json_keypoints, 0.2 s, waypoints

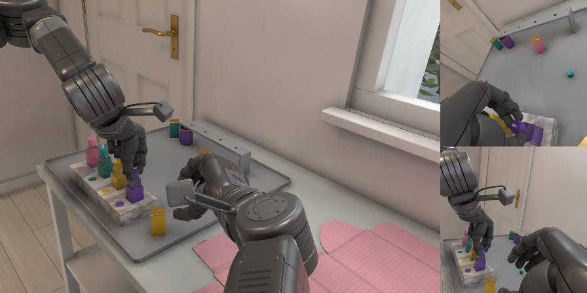R 431 -185 158, -9 71 -70, 66 57 50, 36, tips 15 21 124, 21 72 125, 4 72 125, -12 73 122, -28 75 109. L 458 15 99, 0 0 -100, -75 -67 0, 13, tips 15 -33 123, 24 -62 125, 6 -61 124, -10 -40 65, -21 -39 59. Base. Camera 149 -551 472, 62 65 -44, 74 -68 5
{"right": {"points": [440.9, -269.9, 242.3, 412.1, -200.8, 144.4, 449.2, -168.7, 172.4], "thumb": [15.0, 20.9, 124.5], "index": [21.0, 72.4, 125.4], "middle": [4.1, 72.3, 125.4], "ring": [-12.4, 73.0, 121.7], "little": [-27.6, 74.8, 109.4]}, "left": {"points": [457.9, 14.5, 218.6, 445.5, 3.7, 98.6, 470.3, 25.9, 98.6], "thumb": [15.2, -33.4, 123.5], "index": [23.7, -62.3, 124.7], "middle": [5.8, -61.0, 124.5], "ring": [-9.8, -39.9, 65.4], "little": [-21.1, -38.9, 59.2]}, "base": [0.0, 0.0, 0.000]}

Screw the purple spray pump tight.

{"right": {"points": [440.8, -270.1, 242.3, 412.0, -201.0, 144.3, 449.2, -168.9, 172.4], "thumb": [15.1, 20.5, 124.5], "index": [20.9, 71.9, 125.7], "ring": [-12.5, 72.9, 121.8], "little": [-27.5, 75.1, 109.4]}, "left": {"points": [458.4, 14.6, 218.5, 449.1, 11.4, 98.5, 467.7, 18.8, 98.5], "thumb": [17.7, -55.7, 115.1], "index": [21.9, -50.5, 120.8], "middle": [5.8, -50.8, 119.6], "ring": [-9.9, -40.0, 63.0], "little": [-21.0, -38.9, 56.9]}}
